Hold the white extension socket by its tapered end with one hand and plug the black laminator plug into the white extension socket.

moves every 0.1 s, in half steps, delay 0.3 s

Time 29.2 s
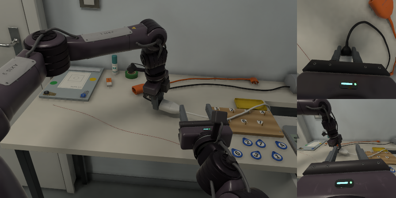C533 R540592378493501600600495507058e578592239 L518631432512598515537482591034e450559379

L498512497e508502497
Le512496496
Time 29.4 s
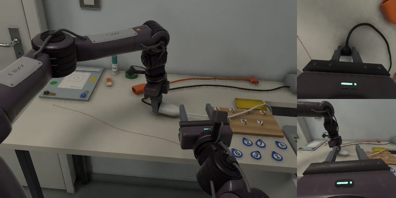C533 R540592378493501600600495507058e578592239 L518635431511599509532488594034e452560379

hold
hold
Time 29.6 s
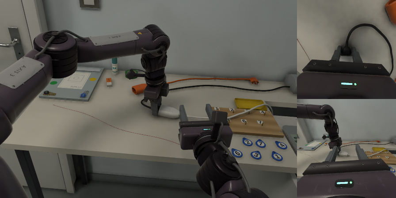C533 R540592378493501600600494507058e578592239 L518636431511599509532488594034e452559379

hold
hold
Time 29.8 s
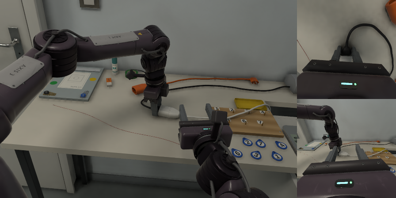C533 R540592378493501600600494507058e578592239 L518636431511599509532488594048e453559378

L499498496
hold
